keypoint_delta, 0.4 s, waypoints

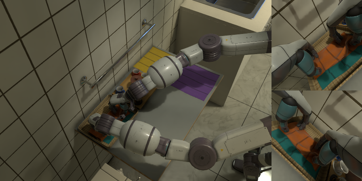R -125 1252 854, 1 100 0, -94 1 35, 33, tips 22 32 153, 30 84 154, 6 86 154. L -226 1250 732, -1 100 1, 68 1 -74, 45, tips 21 -26 153, 30 -91 155, 6 -91 154. Base. Camera 1278, -2 78 63, 100 2 0

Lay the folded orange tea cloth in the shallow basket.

R501502499504500498496500502t500499500i500500500m500501500 L500503499504500496495500506t501506500i500499500m500499500 B500500500
